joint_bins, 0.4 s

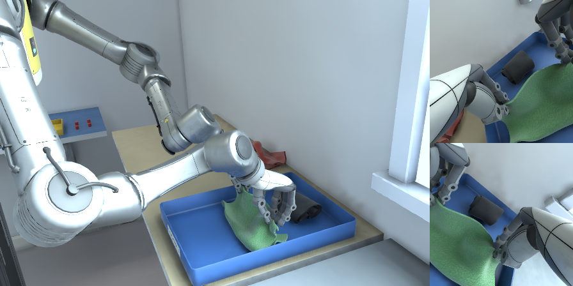R joints 7 42 -30 102 17 -53 37, 581 -352 77, 3 0 -100, 100 7 3, 0, tips 16 35 134, 24 49 134, 8 53 136, -11 51 131. L joints 62 -1 -98 70 21 -69 105, 585 -192 77, 3 0 -100, -100 7 -3, 0, tips 16 -37 134, 25 -49 134, 9 -53 136, -11 -52 132. Torso joints 924. Base. Camera 198 -1016 571, 32 87 -37, 93 -37 -6

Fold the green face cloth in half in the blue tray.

125 135 132 144 131 121 130 0 128 128 128 128 128 128 128 128 128 128 128 128 132 135 132 148 125 116 127 0 128 128 128 128 128 128 128 128 128 128 128 128 128 128 128 128
